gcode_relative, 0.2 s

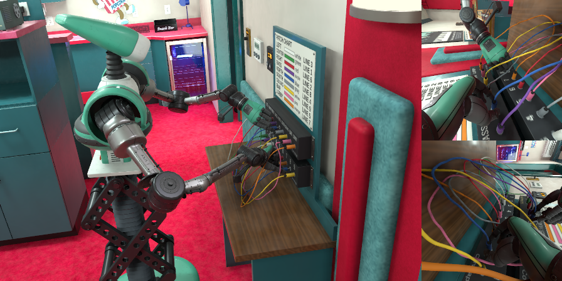R 584 -137 932, 80 1 -61, -1 100 0, 10, tips 15 29 125, 15 64 126, 6 43 74, -10 40 66, -21 39 59. L 583 0 1046, 80 -1 -60, 0 100 -1, 10, tips 16 -29 124, 15 -64 125, 6 -44 74, -10 -40 66, -21 -39 59. Base. Camera 217 -1347 1638, 8 91 -41, 99 -13 -8

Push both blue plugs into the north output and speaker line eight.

T1 G91 G1 X0.2 Y-0.3 Z-1.3 A-0.7 B0.0 C-0.5 S7.6
T1 M100 (thumb) 0.3 3.4 0.0
T1 M100 (index) 0.1 -2.8 0.0
T2 G91 G1 X0.0 Y0.0 Z0.0 A0.0 B0.0 C0.0 S7.7
T2 M100 (thumb) -0.9 -2.0 0.0
T2 M100 (index) 0.1 2.7 0.0
